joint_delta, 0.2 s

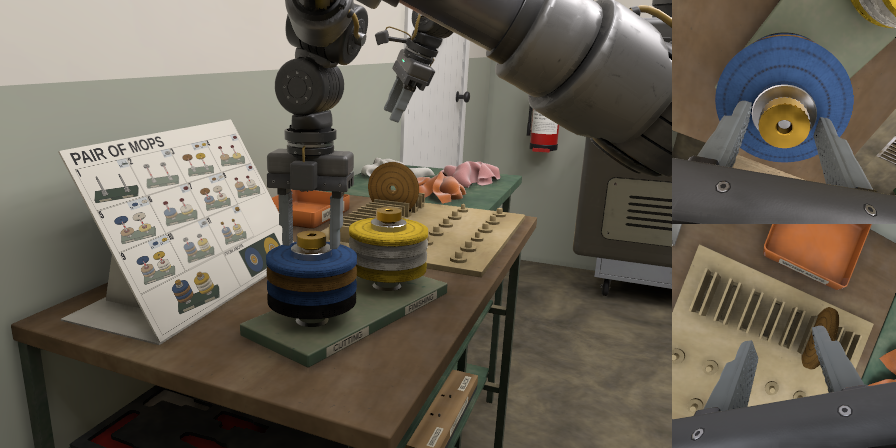R joints 135 46 -120 114 -71 8 -61, 552 -335 272, 41 0 -91, 53 -81 24, 50. L joints 122 25 -122 117 -62 18 -79, 473 196 147, 0 0 -100, -98 -22 0, 58. Torso joints 714. Camera 93 914 405, 41 -87 -28, -90 -43 0

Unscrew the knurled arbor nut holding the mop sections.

L500500500500500500500460
